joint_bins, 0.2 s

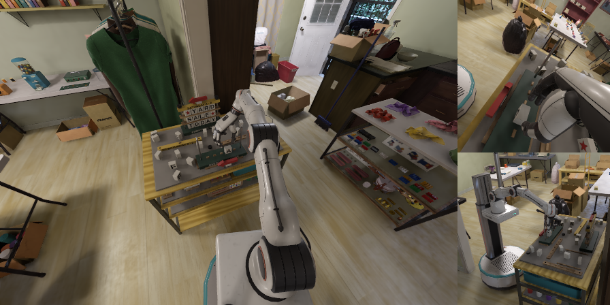R joints 1 64 41 -6 113 -142, 715 95 116, -14 -8 -99, -24 97 -4, 53, tips 21 29 177, 34 103 178, 9 104 178, -14 57 92, -30 54 82. Torso joints 540. Base. Head -5 48. Camera 21 149 804, 66 -6 -75, -9 -100 0

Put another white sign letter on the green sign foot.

123 119 126 128 110 157 99 128 128 128 128 128 128 128 128 128 128 128 129 128 129 129 128 128 128 128 128 128
